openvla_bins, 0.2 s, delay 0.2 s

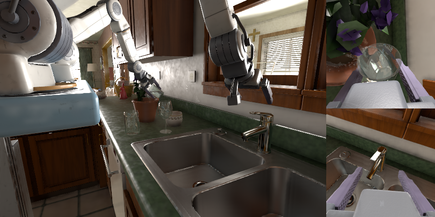R 282 -31 556, 59 41 70, 72 13 -68, 80. L -47 -104 1161, 45 52 72, 59 -78 20, 66. Camera 503, -2 -98 -21

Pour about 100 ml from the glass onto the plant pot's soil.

128 128 128 128 128 128 254 128 127 129 124 126 120 178
